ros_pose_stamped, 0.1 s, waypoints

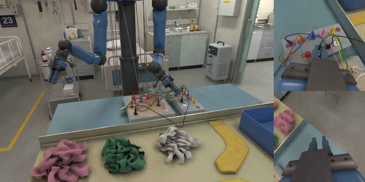R 432 -530 254, 45 -40 -80, -66 -75 0, 21. L 444 233 96, 36 62 -70, 86 -51 0, 10. Base. Camera 1483 -239 630, -89 17 -42, 20 98 -3
right_pose: {position: {x: 0.4322, y: -0.5304, z: 0.2541}, orientation: {x: 0.887, y: -0.337, z: 0.295, w: 0.114}}
right_gripper: {position: 0.0209}
left_pose: {position: {x: 0.4437, y: 0.2326, z: 0.0963}, orientation: {x: -0.800, y: -0.458, z: -0.336, w: 0.194}}
left_gripper: {position: 0.0103}
base: {forward: 0.0000, left: 0.0000, turn_left: 0.000}

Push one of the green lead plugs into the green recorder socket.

right_pose: {position: {x: 0.4322, y: -0.5295, z: 0.2548}, orientation: {x: 0.887, y: -0.337, z: 0.295, w: 0.114}}
left_pose: {position: {x: 0.4456, y: 0.2322, z: 0.0863}, orientation: {x: -0.801, y: -0.458, z: -0.335, w: 0.192}}
left_gripper: {position: 0.0000}
base: {forward: -0.0001, left: -0.0001, turn_left: 0.000}
